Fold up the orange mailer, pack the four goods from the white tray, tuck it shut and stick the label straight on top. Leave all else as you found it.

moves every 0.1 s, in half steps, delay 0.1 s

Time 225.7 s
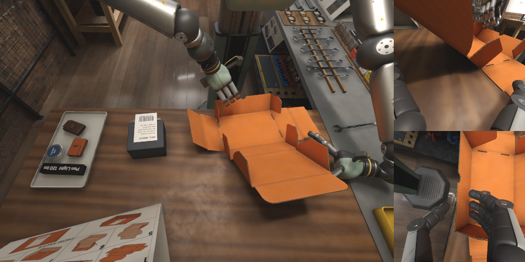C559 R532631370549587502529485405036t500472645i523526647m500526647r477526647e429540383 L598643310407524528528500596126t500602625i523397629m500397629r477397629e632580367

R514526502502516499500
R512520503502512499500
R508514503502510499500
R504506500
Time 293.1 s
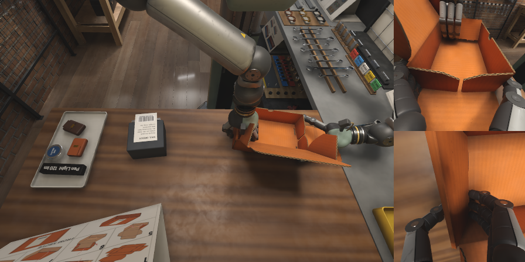C559 R541644333512599498598488483036t500471644i523525646m500525647r477524646e471534353 L596642330409538517518500598126t500587637i523411638m500418641r477419641e675567384

Rt500509498e512494497
Rt500510497
Rt500511497 Lt500475510i500504502m500508504r500520507
Rt500512497 L492498501
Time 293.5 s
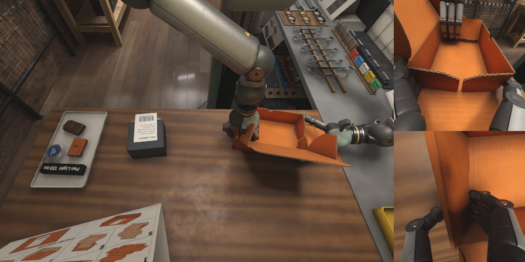C559 R541644333510600498598490483037t500471644i523526646m500525647r477525646e473533352 L596642330409538517518500598126t500587637i523412638m500418641r477419642e675567384

R506496504t500513496
R506498504500500500500t500503500i500499500m500498500
R508500503502500510500t500504500i500498500r500499500
R510504502503500521500t500515496i500492498m500492498r500493498 Li500504502m500507503
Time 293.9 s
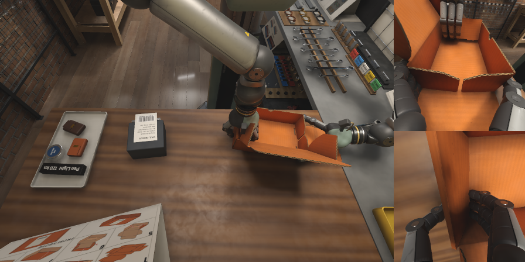C559 R541644333509600498598490482035t500472644i523526646m500525647r477525646e473533352 L596642330409538517518500598126t500587637i523412638m500417641r477419642e675567384

R510506502505498526500t500526490i500487496m500487496r500487496
R510506502505500526500t500529488i500487496m500487496r500487496
R510504502504500518500t500525491i500491498r500491498
R512502503502500510500t500517494i500497500m500497500r500496500 Lt500476510i500504503m500506503r500521508
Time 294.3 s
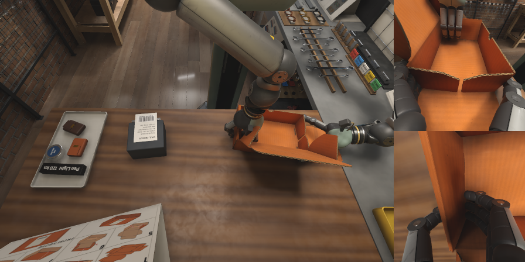C559 R541645333491600502598509483019t500478643i523516643m500516644r477516643e487533349 L596642330409538516518500598126t500587637i523413638m500417641r477419642e675567384

R512500503500500504500t500509498i500503502m500502502r500502502
Rt500504499i500505502m500505502r500505502
Rt500502500i500505502m500506502r500506502 Li500507504
Rt500501500i500504501
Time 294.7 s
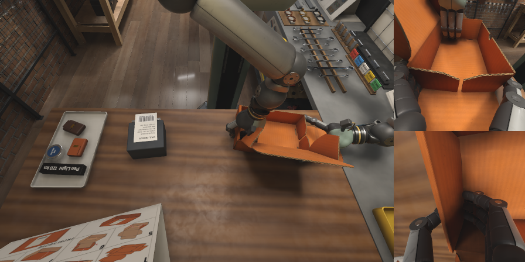C559 R541646333486599502597514482018t500479643i523515645m500515645r477515644e492533349 L597642330409538516517500598126t500588636i523412638m500417641r477419642e675567385

R506500504t500501500i500504501r500503501 Lt500477510m500505502r500522507
Rt500502500r500503501
Rt500502500m500502501
Ri500502500 Lt500474511i500510505m500507504r500525509
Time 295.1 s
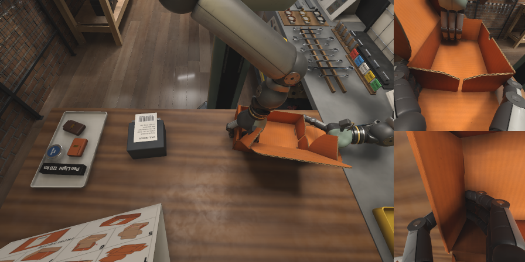C559 R541646333486599502597514483028t500473645i523520646m500519646r477520646e492533349 L596642330409538516517500599126t500588636i523413639m500418641r477419642e675567385

Rt500505499i500501500m500501500
Rt500515496i500495499m500495499r500495499
R499500503t500526490i500489497m500489496r500489497
R497498503t500533485i500486495m500485494r500486495
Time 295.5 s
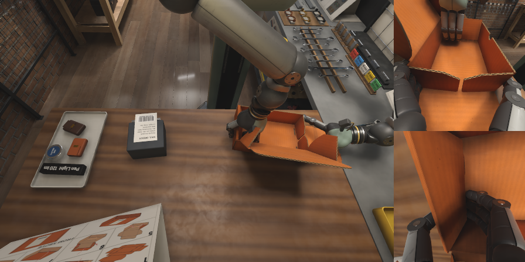C559 R541646333486599502597514483030t500473645i523520646m500520646r477520646e493533349 L596642330409538515517500599126t500588636i523414640m500418641r477420643e675567385

R499498503m500489496 Lt500473511i500509504m500506502r500526508
R503496503t500527487i500491497m500491497r500490497
R506494504t500523489i500493499m500493499
R506494504m500493499r500493498
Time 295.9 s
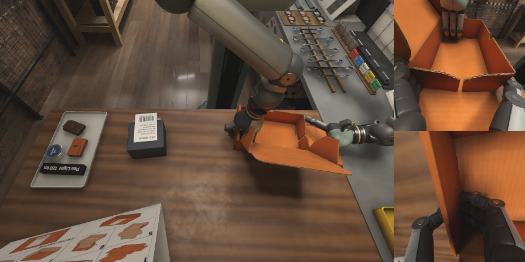C559 R539646334485599502597515482005t500486641i523508642m500509642r477509643e491533349 L597642330409538515517500599126t500588636i523415640m500418641r477420643e675567385

R505494502t500522489i500493498m500492498r500492497
R505494502t500523489i500492497r500491497 Lm500504502r500526508
Rm500492497
hold
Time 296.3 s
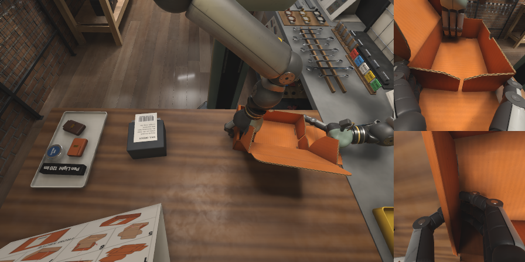C559 R539646334486599502597514483004t500486642i523508643m500508644r477508643e490533349 L596642330409538515517500599126t500588636i523416640m500418641r477420643e675567385

hold
Ri500492497
hold
Li500509505m500503502r500527508
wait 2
R505498502500500489500
R503498503498500481500 Lt500473511i500511505m500503501
R501498502496498477500
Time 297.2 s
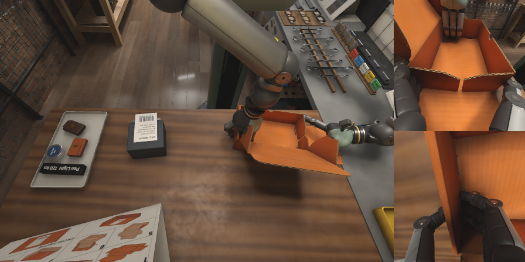C559 R539646334490599502598510482004t500486643i523508644m500508644r477508644e488533349 L596642330409538515517500599126t500588636i523415640m500417641r477420643e675567385

R501500502496498476500e441500511
R502500504495500474500i500491495
R503502503497500475500
R503502503497500479500
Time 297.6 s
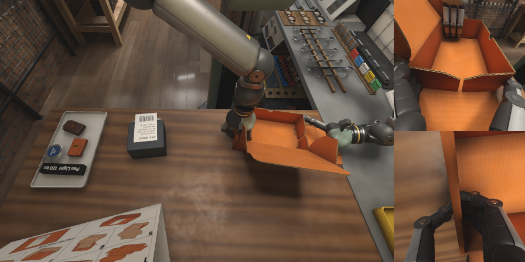C559 R538646334507600498598493483003t500487642i523508644m500508644r477509644e474533352 L596642330409538515517500599126t500588636i523416640m500418641r477420643e675567385

R503502503498500481500 Lm500501501r500528508
Rt500521489i500489495m500490496r500490495
hold
hold
